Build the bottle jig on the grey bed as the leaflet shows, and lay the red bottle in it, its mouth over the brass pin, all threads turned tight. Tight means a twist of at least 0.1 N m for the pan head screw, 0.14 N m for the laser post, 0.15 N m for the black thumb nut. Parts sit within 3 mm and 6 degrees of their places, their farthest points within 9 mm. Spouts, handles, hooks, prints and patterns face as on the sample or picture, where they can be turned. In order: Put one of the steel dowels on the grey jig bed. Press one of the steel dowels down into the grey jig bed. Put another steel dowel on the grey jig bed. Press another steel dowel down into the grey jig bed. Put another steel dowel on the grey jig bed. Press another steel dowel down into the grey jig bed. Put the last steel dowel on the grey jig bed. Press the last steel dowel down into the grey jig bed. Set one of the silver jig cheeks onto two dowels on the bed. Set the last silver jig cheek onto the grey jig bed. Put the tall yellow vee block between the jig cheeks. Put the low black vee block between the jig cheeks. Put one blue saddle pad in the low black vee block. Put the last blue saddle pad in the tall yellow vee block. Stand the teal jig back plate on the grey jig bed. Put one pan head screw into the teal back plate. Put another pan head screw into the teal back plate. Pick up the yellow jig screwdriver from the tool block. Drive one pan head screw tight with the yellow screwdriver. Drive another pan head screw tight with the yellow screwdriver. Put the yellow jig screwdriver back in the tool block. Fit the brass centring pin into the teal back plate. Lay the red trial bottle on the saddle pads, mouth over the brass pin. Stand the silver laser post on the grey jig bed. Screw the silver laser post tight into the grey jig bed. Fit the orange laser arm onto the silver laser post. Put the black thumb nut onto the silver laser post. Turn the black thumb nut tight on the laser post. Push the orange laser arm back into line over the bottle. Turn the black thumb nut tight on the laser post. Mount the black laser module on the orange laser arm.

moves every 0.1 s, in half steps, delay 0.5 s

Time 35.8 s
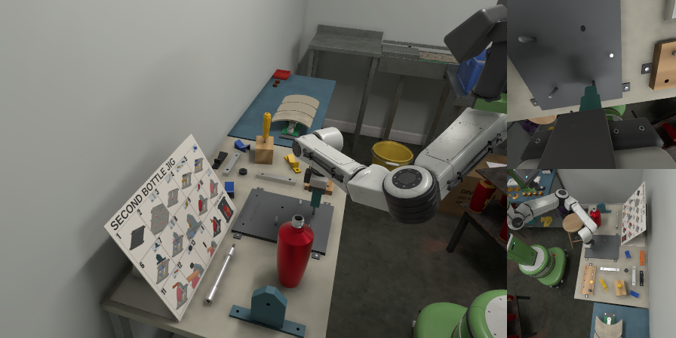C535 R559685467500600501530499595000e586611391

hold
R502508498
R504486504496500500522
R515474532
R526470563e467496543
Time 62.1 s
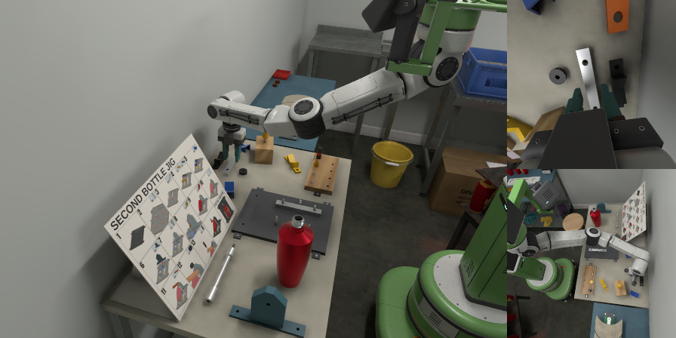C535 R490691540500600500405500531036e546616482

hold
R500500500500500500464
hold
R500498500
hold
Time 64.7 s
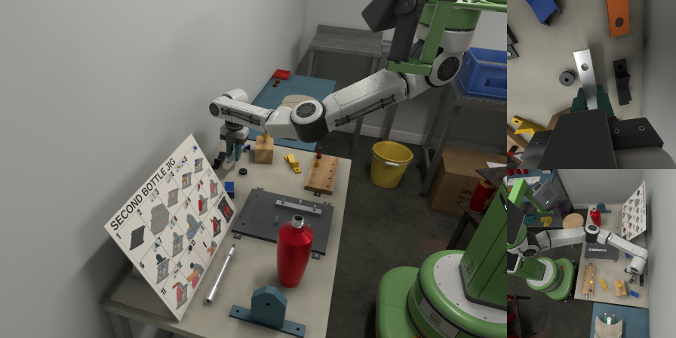C535 R493687535499600500408500539021e547615474

R544470423500540500500
R544482421498540500500
R546490419498538498500
R546496417500538498500e556490429
R546498415500538500500e562486428
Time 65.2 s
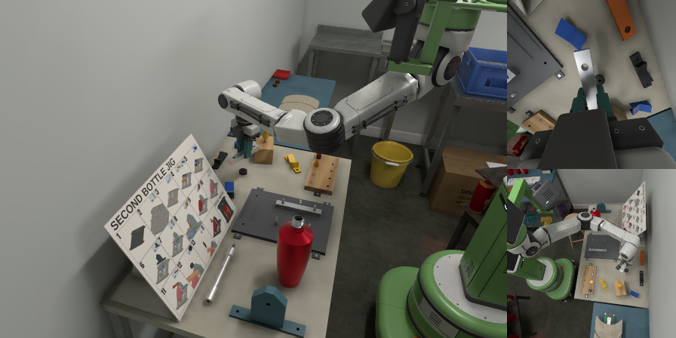C535 R503672518500600500427499568021e553610452

R548498417500538500500e564484434
R548502419500538500500e568486440
R546506419500538500500e569486444
R544512419500540498500
R544518419500540498500
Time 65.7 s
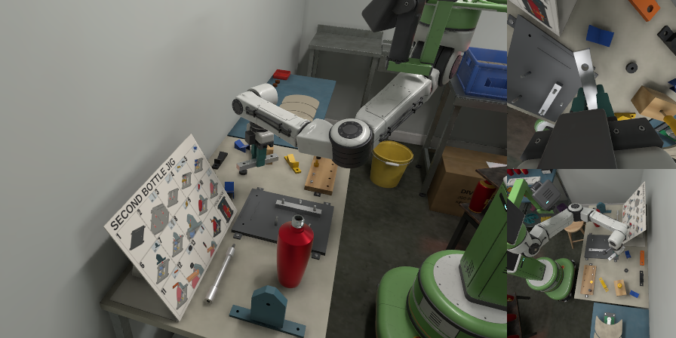C535 R514668497500600500455500590021e566608432

R546524419500538500500
R546526421498538500500
R544528423498538500500
R540530429500536500500e565486474
R529534449500526500500
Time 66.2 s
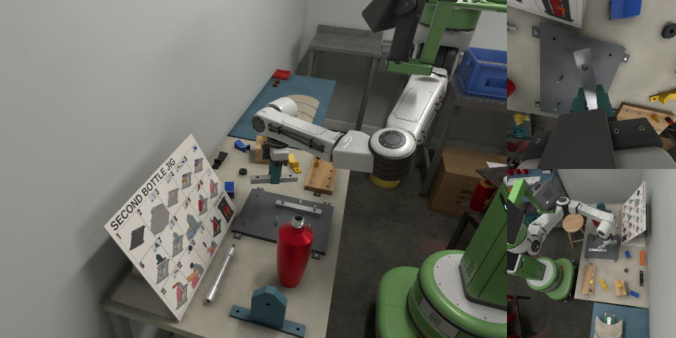C535 R527670475500600500490499599021e585604416

R517536470500514500500
R506530488
R502518496
R500508502
R498504502
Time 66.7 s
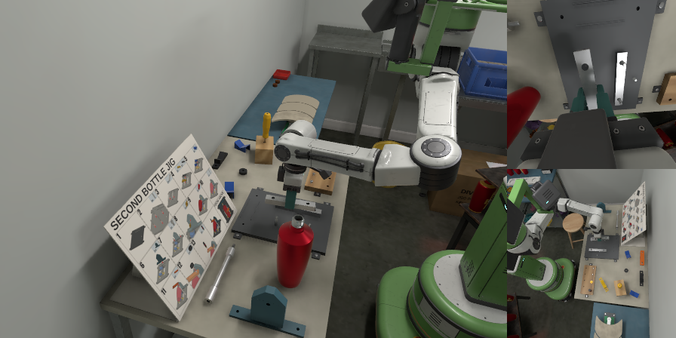C535 R538677455500600500524500597021e604602407

hold
R500498500
hold
hold
hold
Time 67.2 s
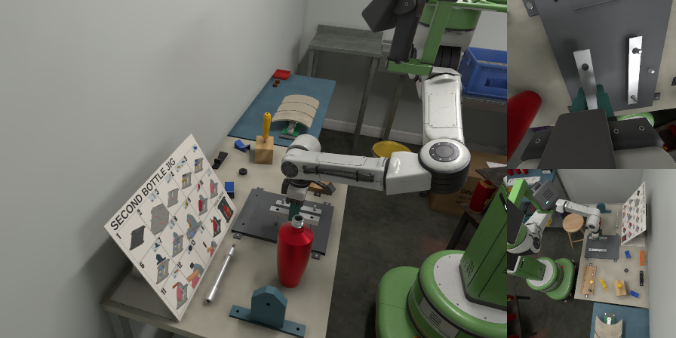C535 R540684451500600500530500595021e608605407

R500502500
R500508500
R502518502
R502524500498502500500
R504528498
R506530498500500500500
R506530498
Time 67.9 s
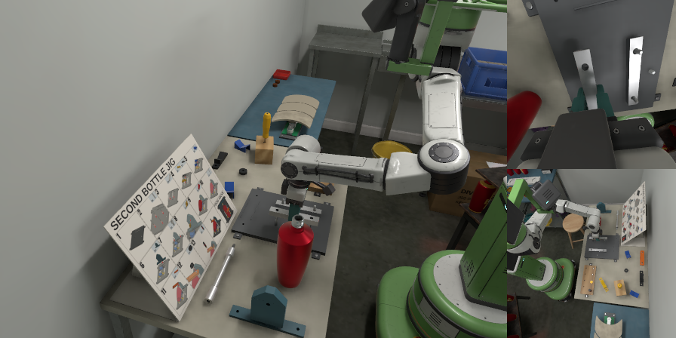C535 R540684451500600500530500595021e607605407

R506534498
R504534498
R506532500
R506522498
R506514498
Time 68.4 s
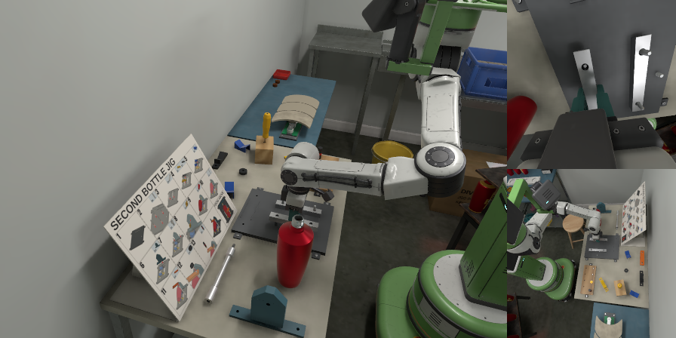C535 R541691451500600500530500595021e607608408

hold
hold
R502504500
R498498500500500498515
hold
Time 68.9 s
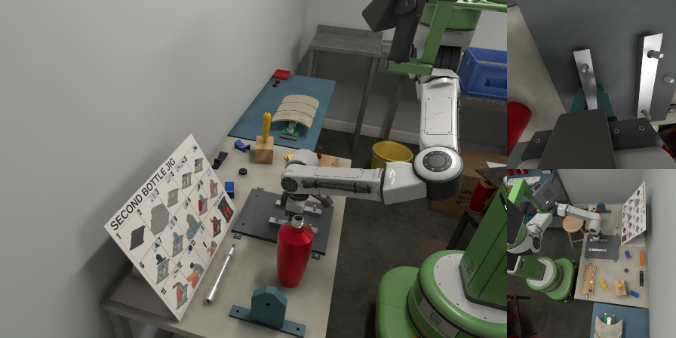C535 R541695451499600500530500595021e608611409

R498496500
hold
hold
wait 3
R500474500
R502450506500502500500e496468488
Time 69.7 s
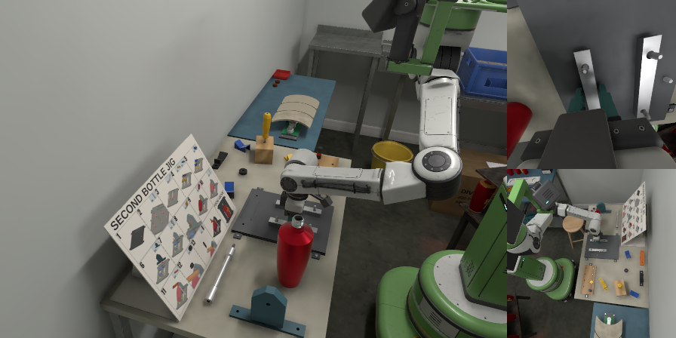C535 R540695451500600500530500595034e607611409

R505448534500510500500
R506462564500520500500
R508474592500526500500
R509480604500530500500
R511486610500532500500
R513488610500532500500e425506536
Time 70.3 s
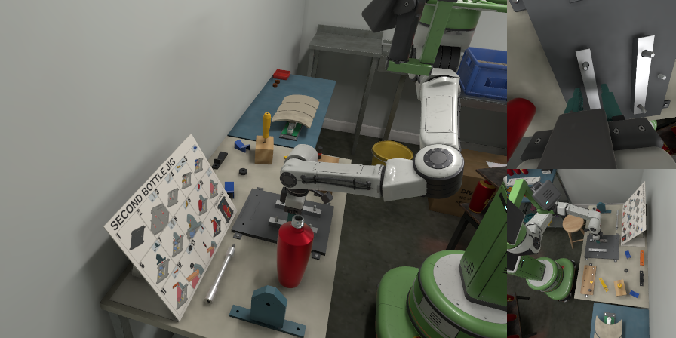C535 R540690451500600500531500595036e607608408

R513488612500532500500e421506544
R511490612500532500500e419510552
R511496610500532500500e420516562
R511498610502534500500e422516568
R511498612502534500500e424516576
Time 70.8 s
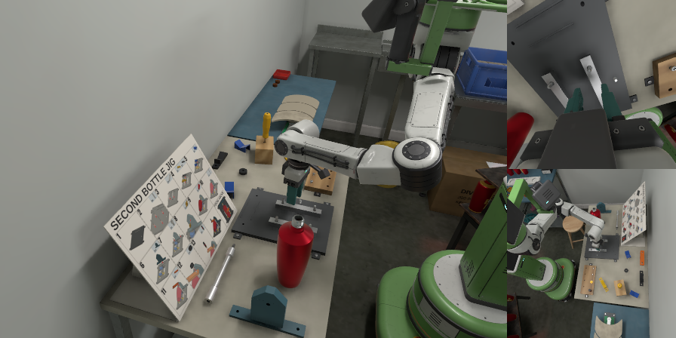C535 R543683474500600500552500585036e594607412

R511500612500532500500e426516584
R511500612500532500500e430514592
R513500610500532500500e436512596
R511500608500532500500e441510599
R511504602502530500500e452506595
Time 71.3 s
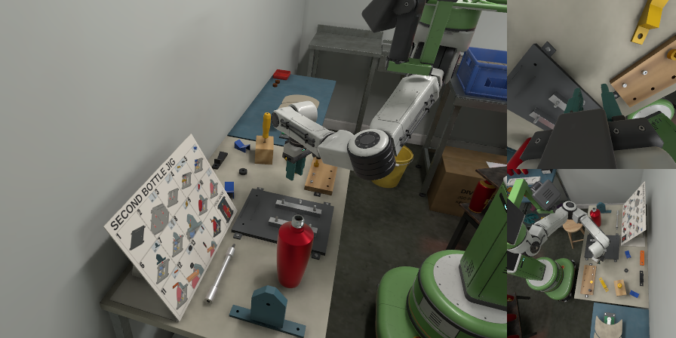C535 R546681504500600500575500566036e573610427

R508516576502522500500e472510571
R505528542500512500500
R502526516
R500516504
R500508500
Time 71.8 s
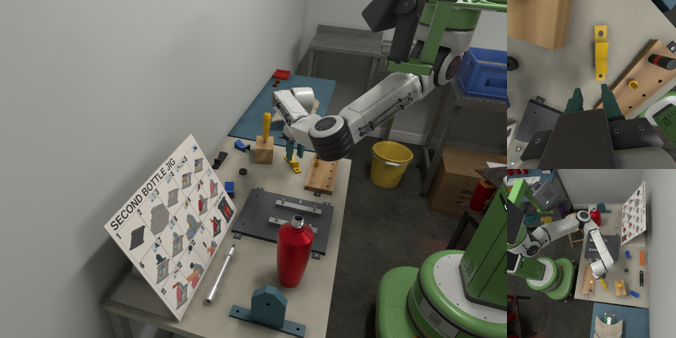C535 R549681533500600499591500541036e555613451

R500506500
hold
hold
hold
hold
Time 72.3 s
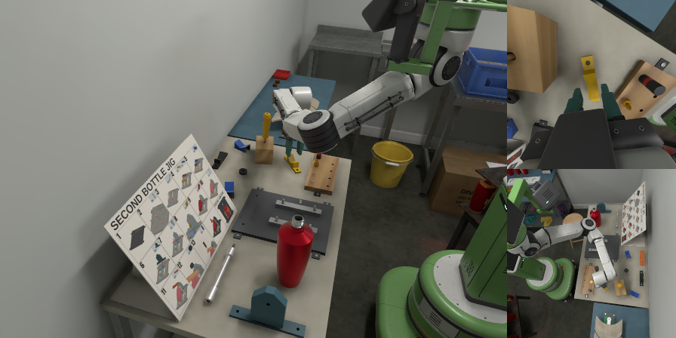C535 R550686544500600499595500531036e551616462

hold
R502522500
R502544498
R500554498
R500546498
R500528500
R502510500
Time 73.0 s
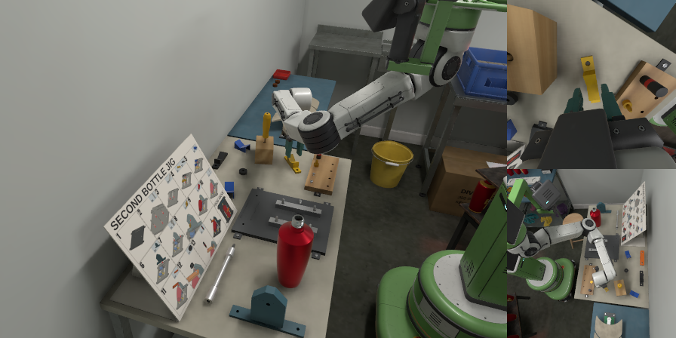C535 R550687544500600500595500531036e552617462

hold
R500500500502500500464
hold
hold
hold
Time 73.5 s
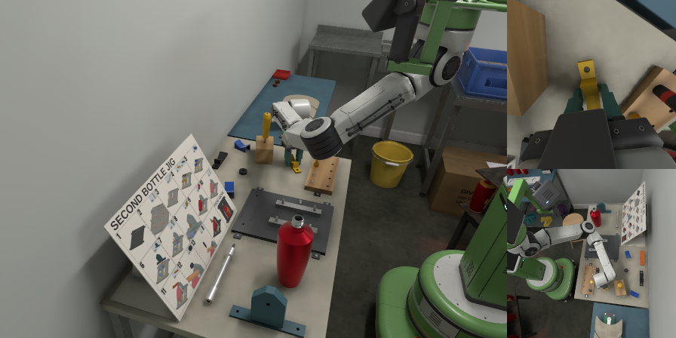C535 R550698544500600500595500531036e554622463

hold
hold
hold
hold
R502472498
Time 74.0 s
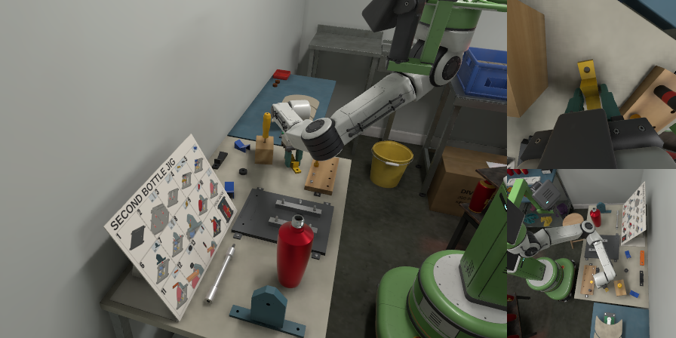C535 R550698544500600500595500531029e555622463

R502450490498504500500
R503450456500510500500e495462458
R504464422500516500500
R507474398500520500500
R509482390500522500500
R509486386500524500500
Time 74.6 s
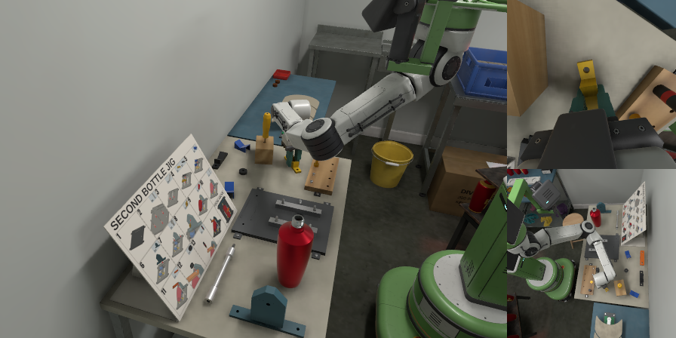C535 R550697544500600500595500531023e554621462

R509484386500524498500
R509482388498524498500e556440409
R507484386498522500500e562436416
R507484386500522500500e572436420
R509484386500524500500e578436426
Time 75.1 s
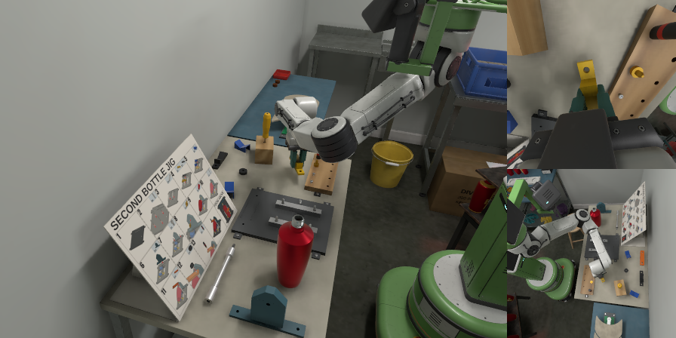C535 R551687524499600501599500517023e559611443

R509484386500524500500e592456434
R507484388500524500500e604470439
R507484388500522500500e599464449
R507488392500522500500
R506504418500518500500
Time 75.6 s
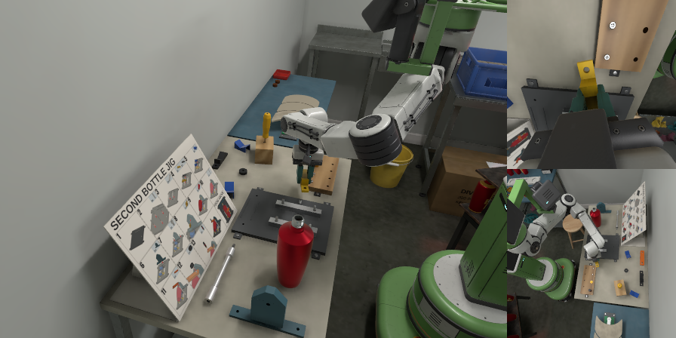C535 R553683494500600500600500496023e576596419

R505520450500512500500
R501524478
R500518492
R500510500
hold
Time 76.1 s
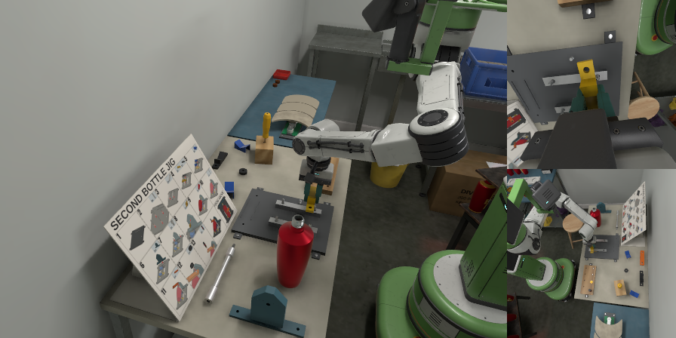C535 R555680464500600501597500475023e600585404

hold
R500500500
hold
hold
hold
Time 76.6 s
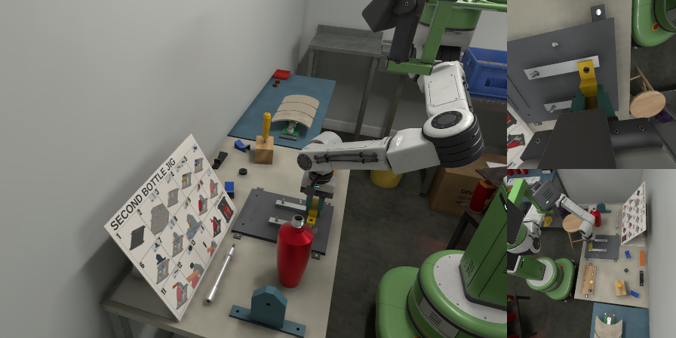C535 R556684457500600501595500470023e604586403

R500504502
R500508502
R502514502
R502520500
R500524498498500500500
R500526498
R500528498
R500528498
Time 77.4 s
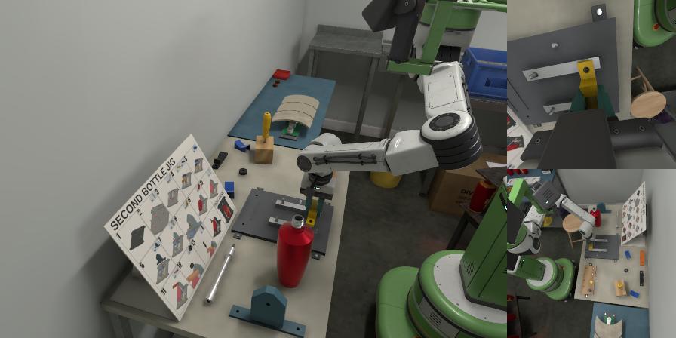C535 R556686458500600501595500470023e604587403

hold
R500518498
hold
hold
R500510498
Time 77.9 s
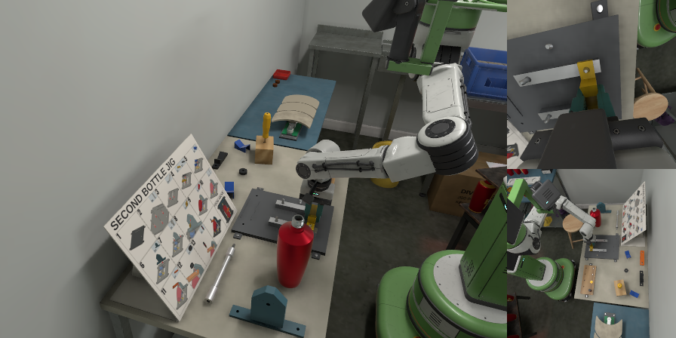C535 R556691458500600501595500470023e604590404

R500502498500500500515
R498500498
hold
hold
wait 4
R500474498
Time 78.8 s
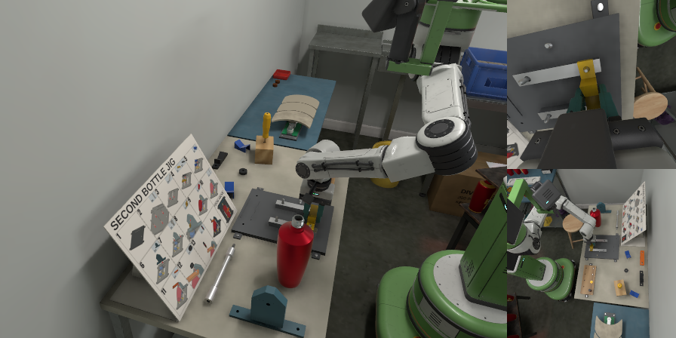C535 R556691457500600500595500470034e603590404

R500448500
R496436506
R488442516
R465456541500500502500
R444472567500500504500e441524521
R432482580502500504500e427544534
R428484582502500504500
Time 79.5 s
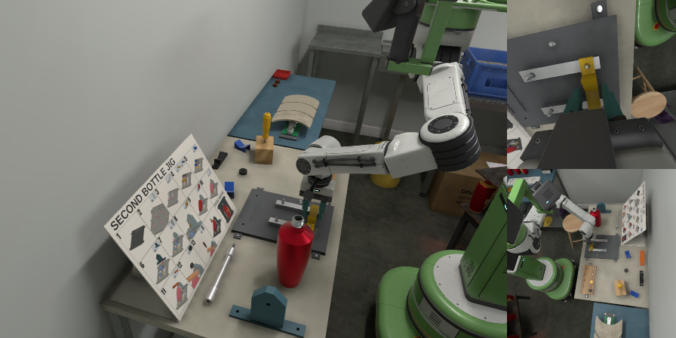C535 R556686457500600501595500470038e604587403

R426486582500500504500
R428488584500500504500
R428492584502500504500
R428496584502500506500
R428498584502500506500e424510568
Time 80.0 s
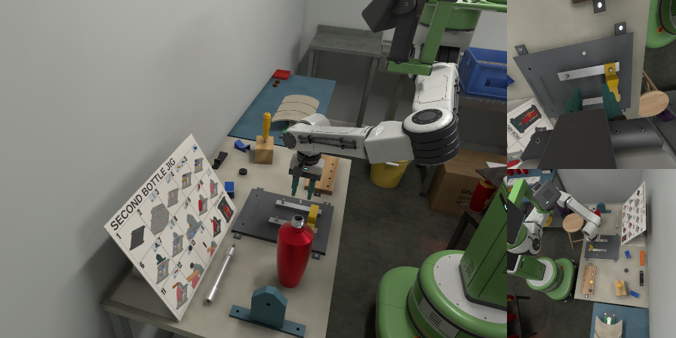C535 R545675470498600501595502470038e593587407

R428498584e426506574
R428498584502500504500e434508574
R428500584502500506500e440510578
R428502584502500506500e444510583
R426504584502500506500e448510587
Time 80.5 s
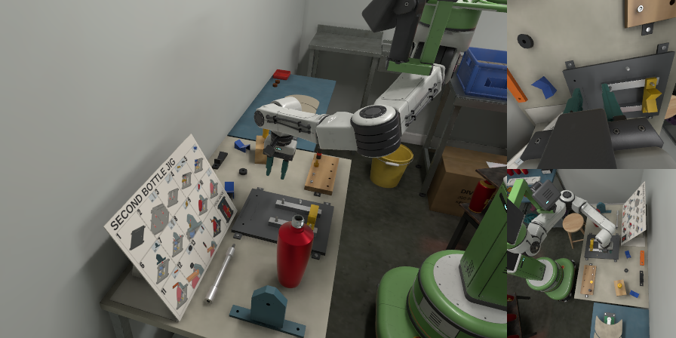C535 R526673492495600502595505470038e570592422

R428510582e454510589
R428514582502500506500
R428518582
R428520580502500506500
R430524578
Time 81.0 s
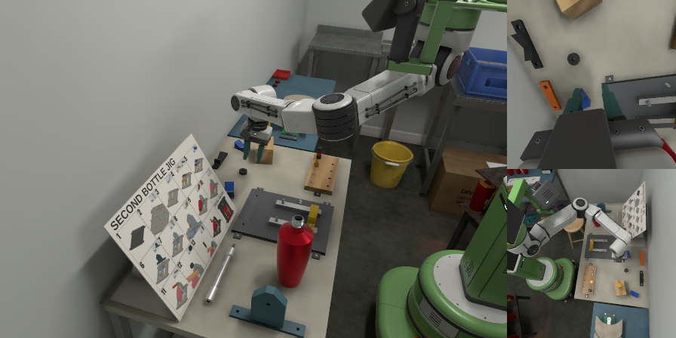C535 R507673514491600503595509470038e553594443

R436526572500500506500
R455532551
R475534525
R490528506
R496518502502500502500
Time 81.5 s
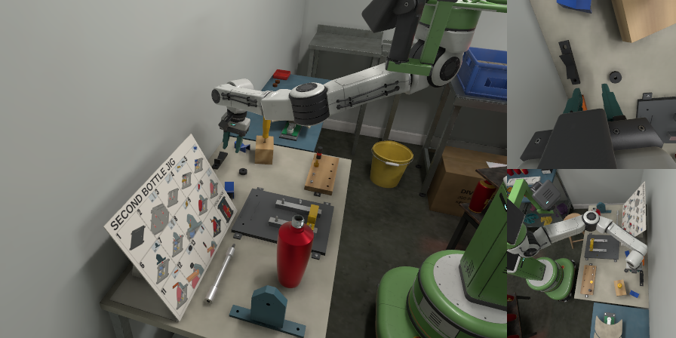C535 R488677536488599504595513470038e542599469

R498508500
R500504498
hold
hold
hold
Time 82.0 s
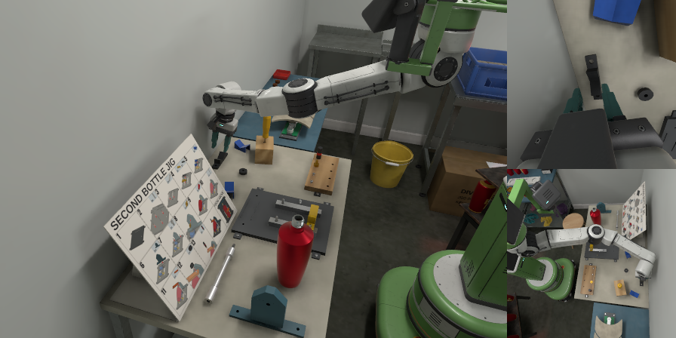C535 R478685547486599504594515470038e541603487

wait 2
R500522500e502504510
R500544500
R502554500
R502548500
R502530500498500502500
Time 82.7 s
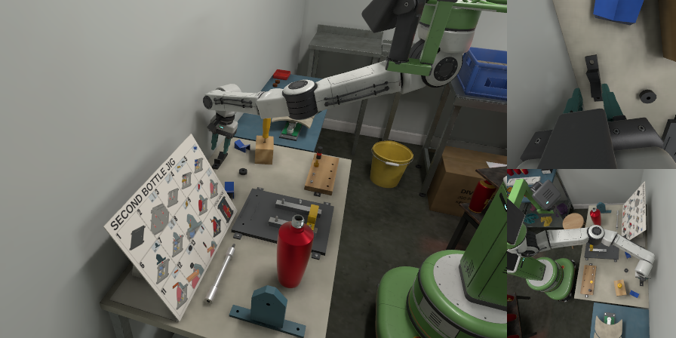C535 R478686547485599505594516471038e541604487

R500510500
hold
R500498500500500500462
hold
hold
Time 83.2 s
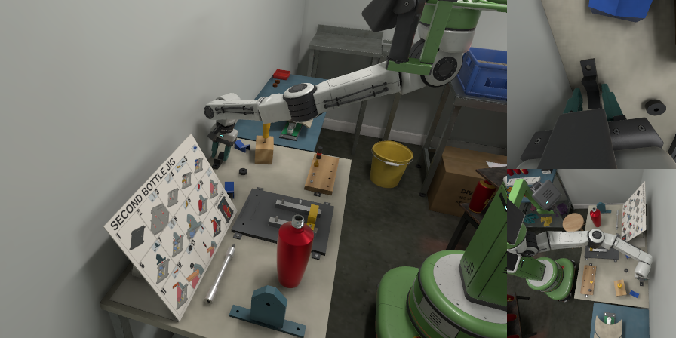C535 R478696547486599505594515471038e543609491

hold
hold
hold
hold
hold
hold
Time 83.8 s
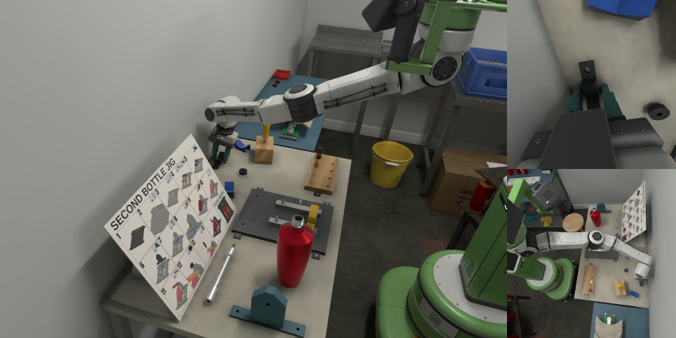C535 R478698547485599504594516470033e543609492

hold
R502474498
R506448490
R521442465
R540454439500500498500e501472400
R552462419e511474384
R558466409500500496500e521476382
R560468406e531478385
